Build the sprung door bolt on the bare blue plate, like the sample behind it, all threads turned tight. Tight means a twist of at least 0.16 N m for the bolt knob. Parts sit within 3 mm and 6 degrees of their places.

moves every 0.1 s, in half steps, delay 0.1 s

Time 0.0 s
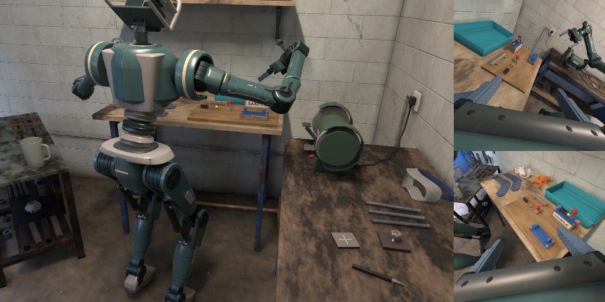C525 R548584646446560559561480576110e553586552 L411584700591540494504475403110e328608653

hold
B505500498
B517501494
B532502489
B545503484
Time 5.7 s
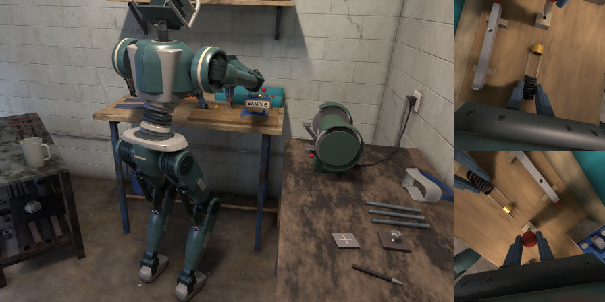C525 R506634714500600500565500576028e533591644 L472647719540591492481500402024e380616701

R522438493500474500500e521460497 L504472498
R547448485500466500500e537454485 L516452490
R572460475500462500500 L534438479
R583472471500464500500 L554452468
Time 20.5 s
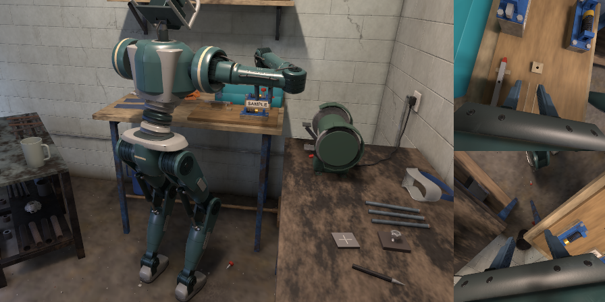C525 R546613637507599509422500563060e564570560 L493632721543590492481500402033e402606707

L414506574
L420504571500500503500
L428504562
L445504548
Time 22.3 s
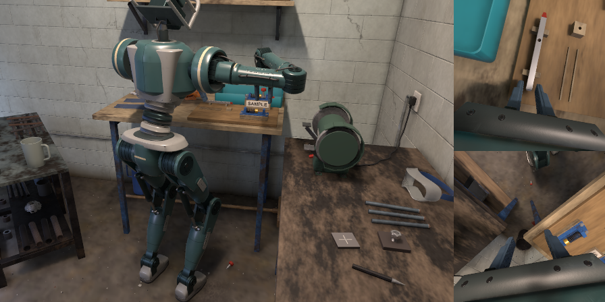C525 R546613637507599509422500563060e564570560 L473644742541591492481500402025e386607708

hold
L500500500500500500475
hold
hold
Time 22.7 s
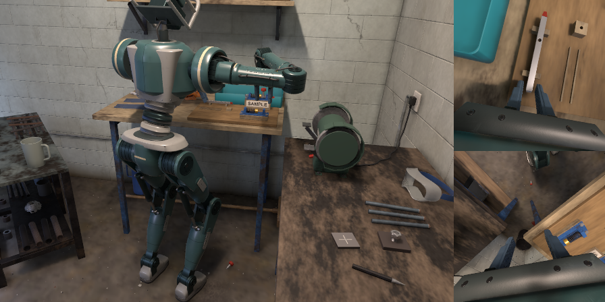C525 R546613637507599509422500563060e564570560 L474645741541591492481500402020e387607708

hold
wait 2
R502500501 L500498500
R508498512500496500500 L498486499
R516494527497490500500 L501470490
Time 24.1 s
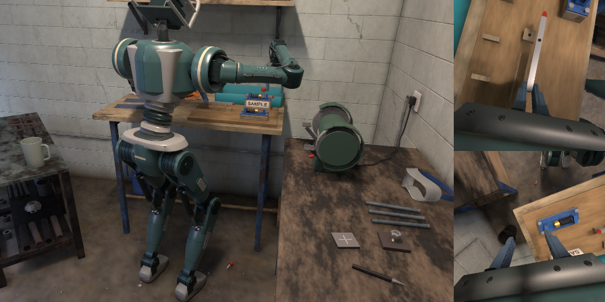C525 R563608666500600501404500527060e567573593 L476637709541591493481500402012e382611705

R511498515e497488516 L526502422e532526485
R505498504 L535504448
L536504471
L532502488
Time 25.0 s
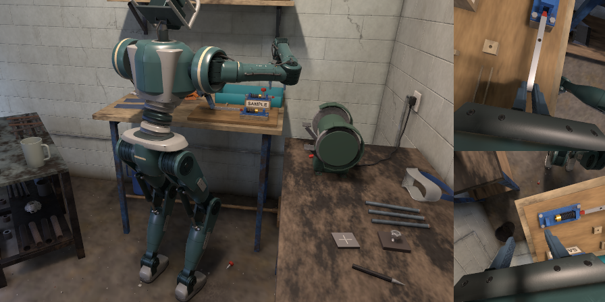C525 R566607671501600500402501520060e566571598 L486638690541591492481500402012e393616701

L508498499
L515498497
L522500496
L527500494
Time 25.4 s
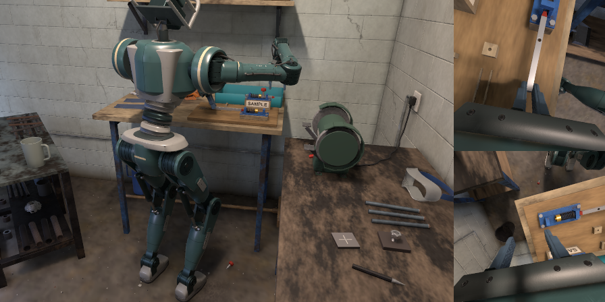C525 R566607671501600500402501520060e566571598 L488638689541591492481500402012e395616701

L532498493
L539498494
L548498494
L553498491
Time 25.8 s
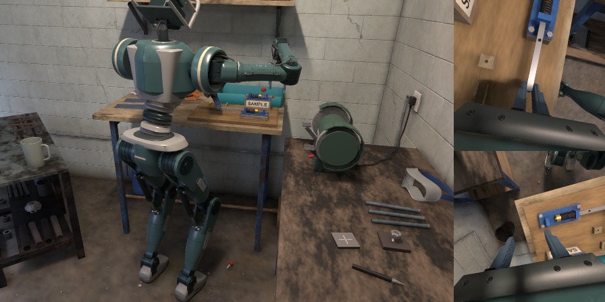C525 R566607671501600500402501520060e566571598 L496638688541591492481500402012e402616701

L556498490500500497500
L553498491
L553498491
L555500489
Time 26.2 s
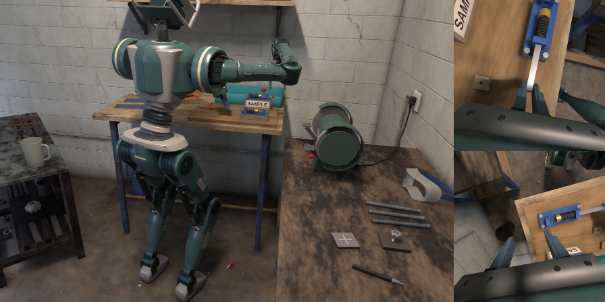C525 R566607671501600500402501520060e566571598 L508638686541591492481500402012e413614699

L556498490
L553498491
L548498491
L539498494
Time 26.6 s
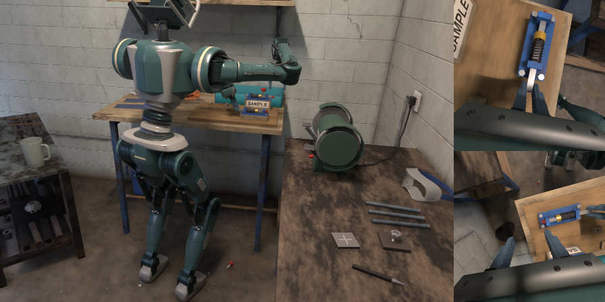C525 R566607671501600500402501520060e566571598 L520638683541591492481500402012e424611696

L524498497
L510500498500500500515
hold
hold
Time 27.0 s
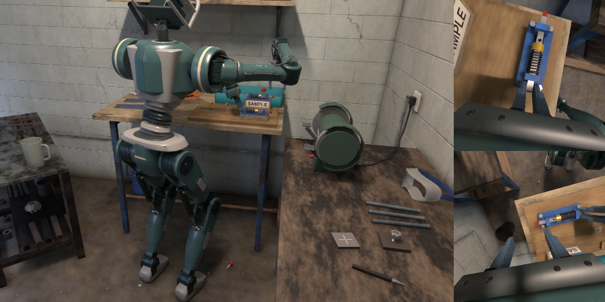C525 R566607671501600500402501520060e566571598 L524638682541591492481500402018e429609694

hold
L500498500
L496490502e498504499
L489478501
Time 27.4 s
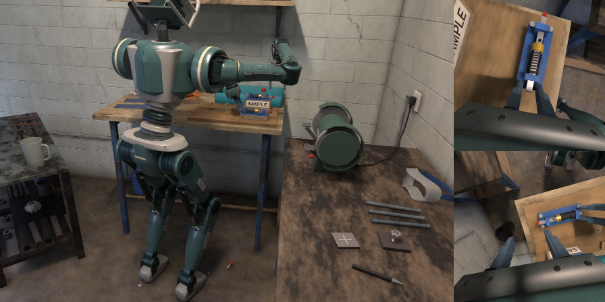C525 R566607671501600500402501520060e566571598 L524638683541591492481500402027e429609694

L473462500
L458446503500500500518
L438442502
L426448497
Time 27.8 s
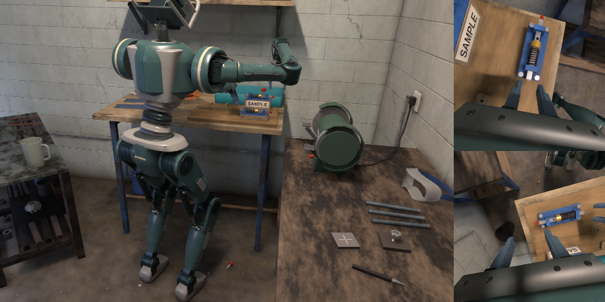C525 R566607671501600500402500520060e566571598 L515627683542591492481500402039e423608698

L426454497
L433464498
L452476498
L469486497e485504503
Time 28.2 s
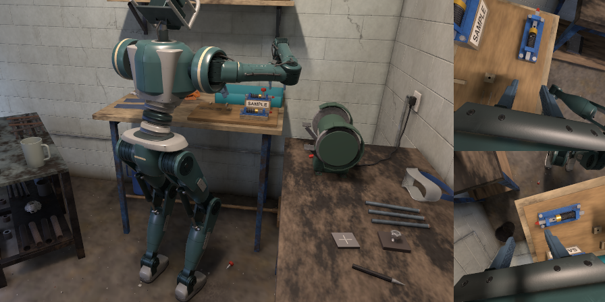C525 R566607671501600500402500520060e566571598 L502619683542590492481500402045e416608702

L486492498
hold
hold
hold
R495508490499508502495 L494494500
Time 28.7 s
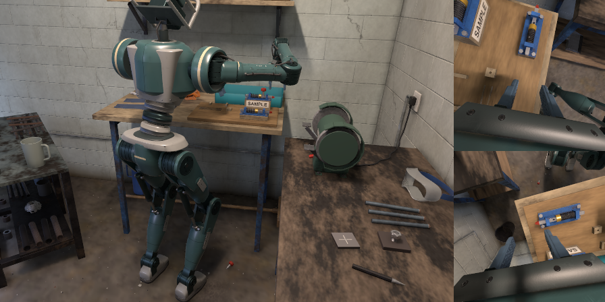C525 R566607671501600500402501520060e566571598 L499618682541591492481500402045e414608703

R490520478499518502500 L486486501e490482515
R480536459500534500500 L473472503e477460530
R472550441500548500500 L461460506500500503500e470448538
R467560429500556500500 L451448505e464440538
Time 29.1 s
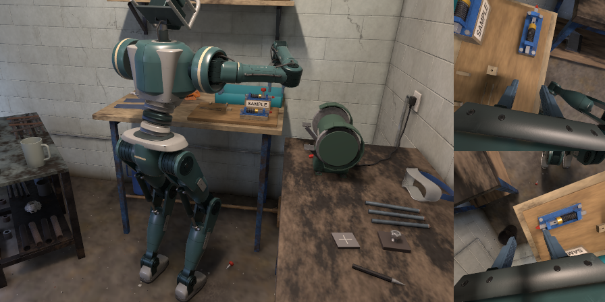C525 R564611666500600500406500534055e567573593 L496615683541591492481500402045e411604706

R463566423500560500500 L444440507499502504500e457436537
R463566423502562501500 L441438507e453430533
R463568423502564501500 L438438507500500503500e448426529
R464568426499564502500 L438436507499500504500e452432522
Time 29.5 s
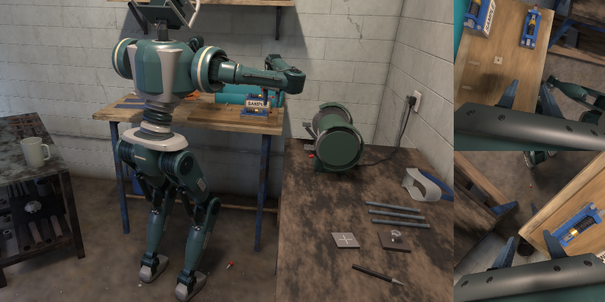C525 R556625650501600500430500571055e567575575 L484602684539592492480500402045e402590714

R465572430499564502500 L439438506499502504500e449434516
R464576434500564500500 L441438507499502504500e451436511
R466578439500562500500 L441438507e451446505
R466582444499562502500 L440438509500500503500e446440501
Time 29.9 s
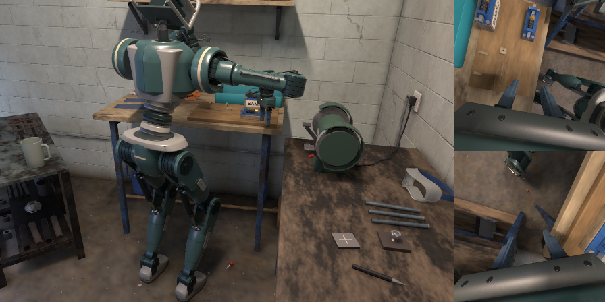C525 R547644632501600500477500597055e563575559 L469587686536593491479499402045e387573718

R467584447499564502500 L441440507499500504500e450444496
R467590450499564502500 L441438507499500504500e446446492
R469592457499562502500 L441440507499502504500e447448488
R469596462499562502500 L438440507e442446481
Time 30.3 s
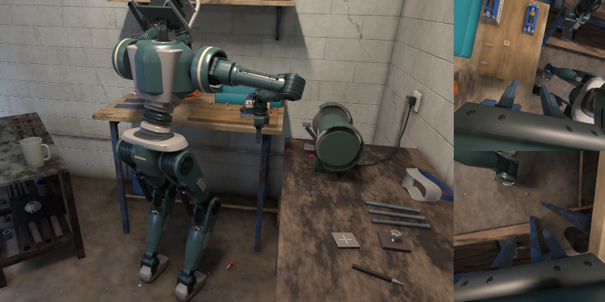C525 R540660622500600499518501598055e562576557 L457575688534594491480498402045e378563717

R469598465499562502500 L438438507500500503500e450454481
R471596467497562503500 L441438507499500504500e453454478
R471598467497562503500 L441440507500502506500e449454474
R472598468497562500500 L440440509e454458471
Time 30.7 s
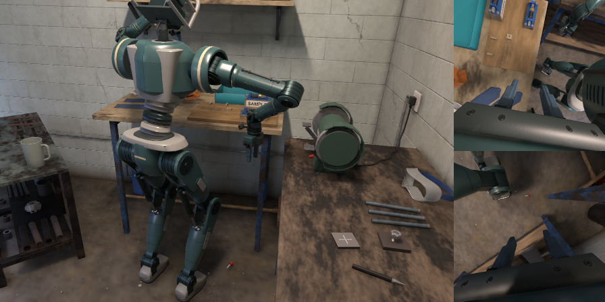C525 R533682614498600498561503579055e562584559 L443561690532594491479497402045e367553713

R475598468497562500500 L441440507500500503500e457464470
R478598465499560502500 L447448507499500504500e465466473
R480594465499562502500 L456456504e473472476
R487578470500562500500 L470470503e486482485
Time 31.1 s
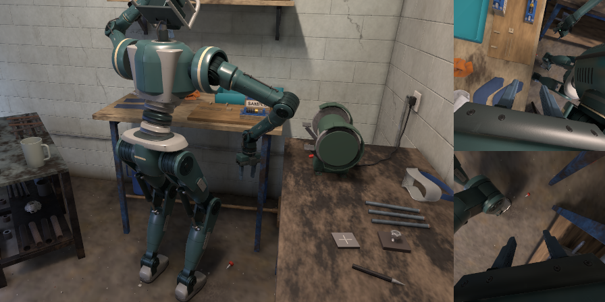C525 R527707605495600497592505538055e558599563 L430547692529595491479497402045e356543706

R490562475500564497500 L482482503e492494493
R494554479500564497500 L490492502e497498497
R494554479500564497500 Le500500500
R496552478500562497500
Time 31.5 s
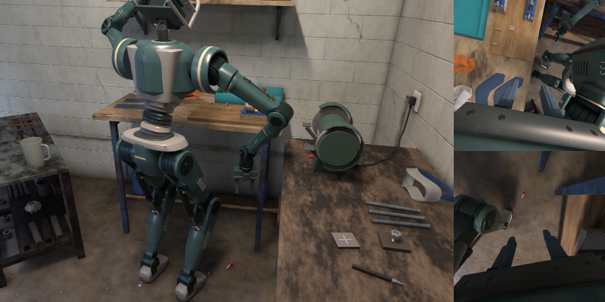C525 R525719600496600499600504496055e554606562 L426544692528595491479497402045e354542705

R496552478500564497500
R498552477500564497500
R498552477500562497500
R498552475500562497500
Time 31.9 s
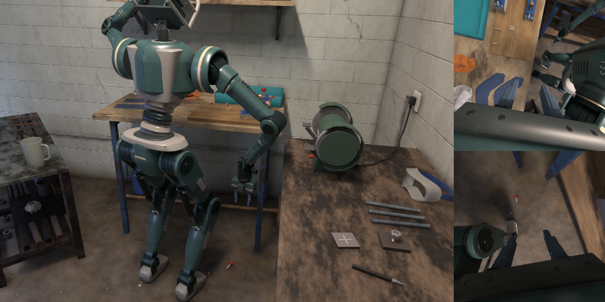C525 R524731596497600500587502450055e547614559 L426543692528595491479497402045e354542705

R498552475500562497500
R498550477498560499500
R500546479498554499500
R500532484500538497500
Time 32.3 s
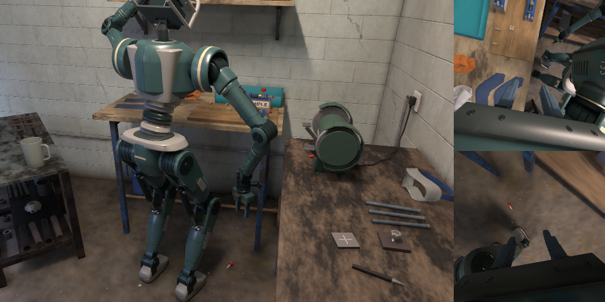C525 R523743590499600500554500416055e538622557 L426544692528595491479497402045e354542705

R499520492500524497500
R500508497
R500502500500502500500
hold
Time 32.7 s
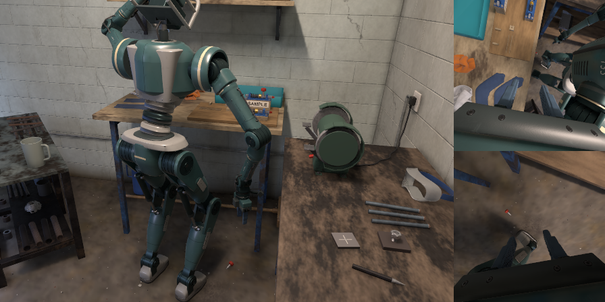C525 R523748588500600500536499407055e534625556 L426544692528595491479497402045e354542705

hold
B500501504
B500502515
B500504531
B499507546
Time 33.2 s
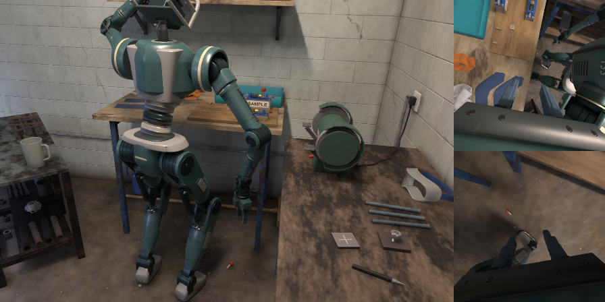C525 R523748591500600500539500408055e535625561 L423544692528595492482497402045e349542701

B499509557
B499509565
B498509568
B498510567
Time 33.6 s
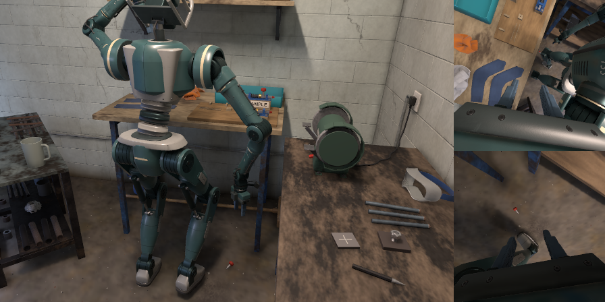C525 R521748606500600500553500415055e537625577 L406544691530595496497497400045e333542690

B499509561
B499507553
B499505540
B500504525
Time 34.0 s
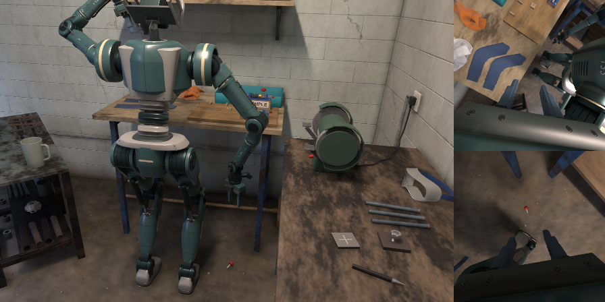C525 R515748624500600500568499426055e536625598 L386544685530595502516497401045e315542670

hold
hold
hold
hold
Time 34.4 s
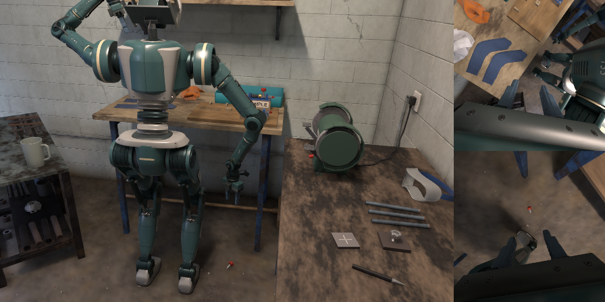C525 R513748628500600500571499430055e535625603 L381544683530595503520497402045e311542665

hold
hold
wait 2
R500504500 L500504500
R500510500e500510500 L500510500e500510500
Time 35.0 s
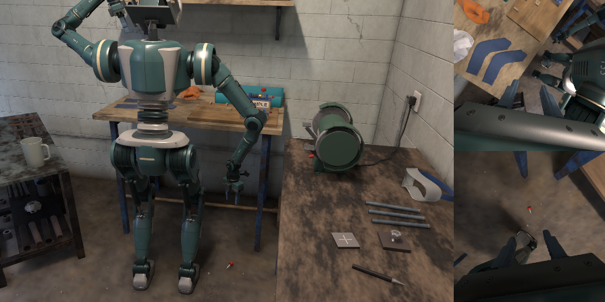C525 R513748628500600500571500429055e535625603 L381544683530595503520497402045e311542666

R499518502e501518498 L500518500e500520500
R500524500e503526500 L500524500e502526501
R500530500e503530500 L500530500e502530501
R500536500e500536500 L500536500e500536500
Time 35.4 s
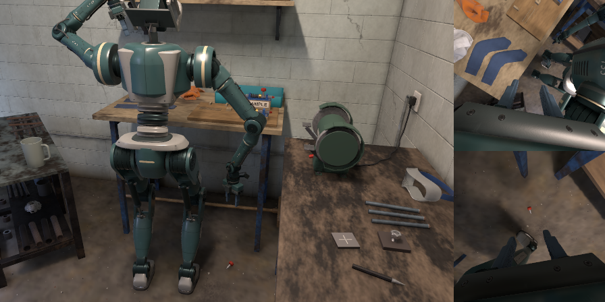C525 R513753627500600500571500429055e535631603 L381548683530595503520497402045e311548666

R500542500e497542500 L500542500e498540499
R500548500e493546502 L500548500e497546497
R499548502e495546503 L500548500e497544500
R500544500e496544502 L500544500e498544499
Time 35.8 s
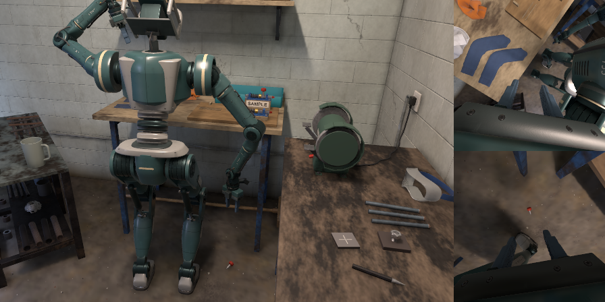C525 R513761628500600500571499430055e534638603 L381557683530595503520497402045e310555665

R500540500e500540500 L500540500e500540500
R500538500e501540498 L500538500e500540500
R500542500e500542500 L500542500e500542500
R501544498e499542502 L500544500e500542500
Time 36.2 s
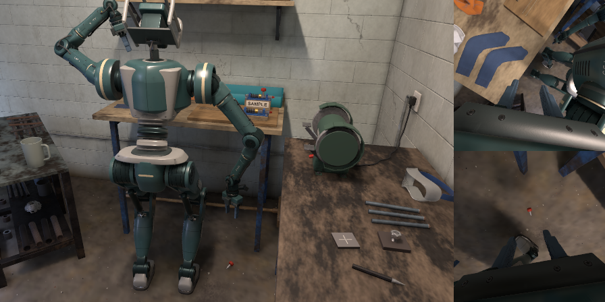C525 R512771628500600500571500430055e534648603 L381566683530595503520497402045e310564665

R500540500e500540500 L500540500e500540500
R500536500e503538500 L500536500e500538500
R500538500e501540498 L500538500e500540500
R500540500e500540500 L500540500e500540500
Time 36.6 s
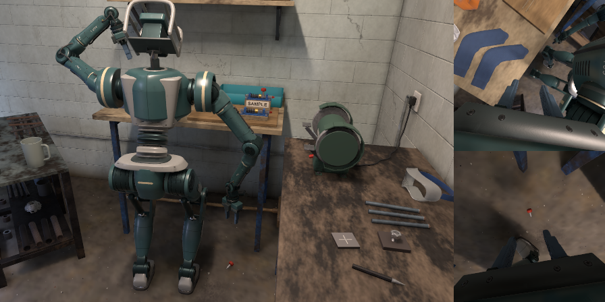C525 R513780628500600500571500429055e534657603 L381575683530595503520497402045e310573665

R500542500e499542502 L500542500e500542500
R502540501e500540500 L500540500e500540500
R500540500e501540498 L500540500e500540500
R500542500e500542500 L500542500e500542500
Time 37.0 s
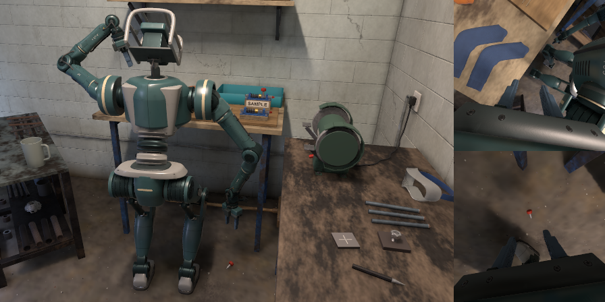C525 R513789628500600500571500429055e534666603 L381584683530595503520497402045e310582665

R500542500e500542500 L500542500e500542500
R500540500e501540498 L500540500e500540500
R500542500e500542500 L500542500e500542500
R500540500e500540500 L500540500e500542500
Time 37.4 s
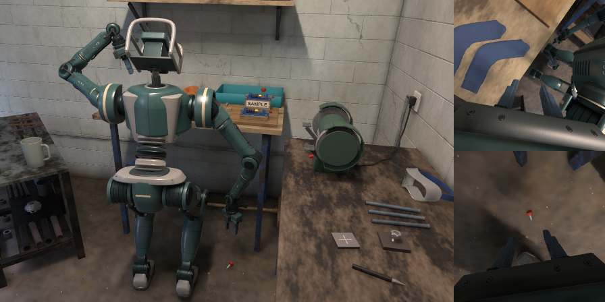C525 R513798628500600500571500429055e534675603 L381594683530595503520497402045e310591665

R500538500e501538498 L500538500e500538500
R500540500e500540500 L500540500e500540500
R500540500e500540500 L500540500e500540500
R500540500e500540500 L500542500e500540500
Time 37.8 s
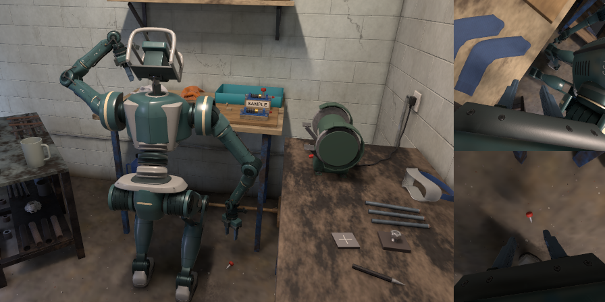C525 R513808628500600500571500430055e534686603 L381604683530595503520497402045e310603665

R500538500e503538500 L500538500e500540500
R500542500e500542500 L499542502e500542500
R500542500e499542502 L500542500e500542500
R500542500e500540500 L500540500e500540500
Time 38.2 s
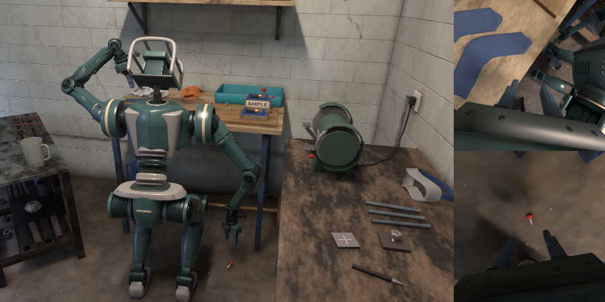C525 R513816628500600500571500430055e534693603 L381612683530595503520497402045e310609665

R500540500e500540500 L500540500e500540500
R500538500e501540498 L500540500e500540500
R500540500e500540500 L500540500e500540500
R500540500e500540500 L500540500e502540501
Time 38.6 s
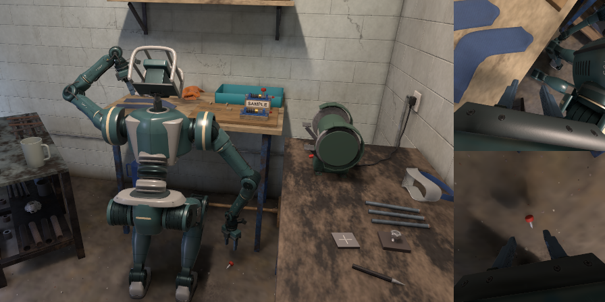C525 R513825628500600500571500430055e534702603 L381621683530595503520497402045e310618665

R500538500e500538500 L500538500e502540501
R500538500e500538500 L500538500e500538500
R500538500e500538500 L500538500e500538500
R500534500e504536498 L500534500e502536501
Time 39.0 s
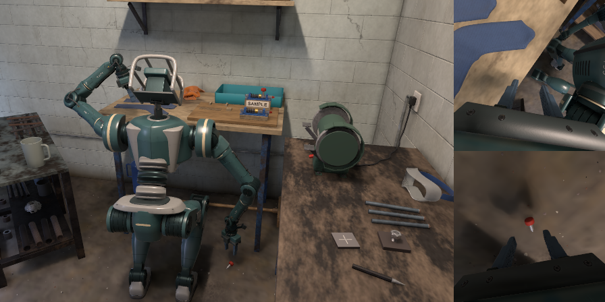C525 R513833628500600500571500430055e534711603 L381629683530595503520497402045e310627665

R500528500e508532497 L500528500e504532501
R500522500e507524498 L500520500e504524501
R500514500e503516500 L500514500e502516501
R500508500e500508500 L500508500
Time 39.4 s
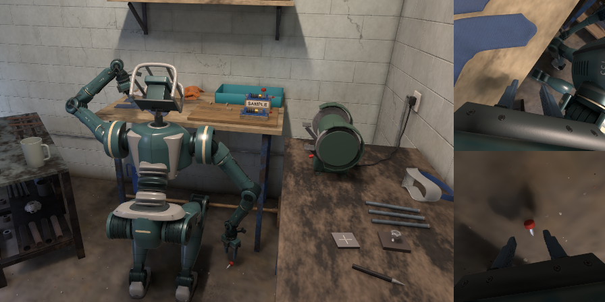C525 R512840628500600500571500429055e535718603 L381636683530595503520497402045e311634666

R500504500
hold
hold
hold
R502512501500500500493
